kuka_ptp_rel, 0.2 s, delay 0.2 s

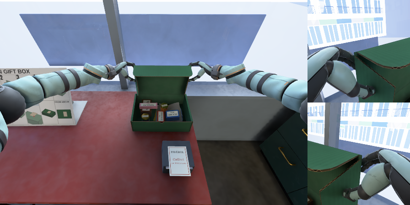R joints 81 51 -87 54 -3 31 121, 706 -173 1036, 15 73 -66, 91 16 38, 52, tips 13 7 104, 18 72 105, 3 72 105. L joints 84 44 -89 57 0 20 126, 705 90 1036, 14 -73 -67, -91 17 -38, 52, tips 14 -7 104, 18 -71 106, 4 -72 105. Torso joints 277. Base. Head 0 39. Camera 129 0 1408, 71 0 -70, 0 -100 0

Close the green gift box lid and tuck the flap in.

R: PTP_REL {A1 -3.93, A2 1.66, A3 4.93, A4 4.36, A5 0.95, A6 -2.70, A7 -4.65}
R: GRIP(51.7)
R: SET_thumb({thumb_x -1.0, thumb_y 0.1, thumb_z -0.2})
L: PTP_REL {A1 -3.60, A2 1.49, A3 4.56, A4 4.25, A5 -0.33, A6 -2.98, A7 -3.64}
L: GRIP(51.3)
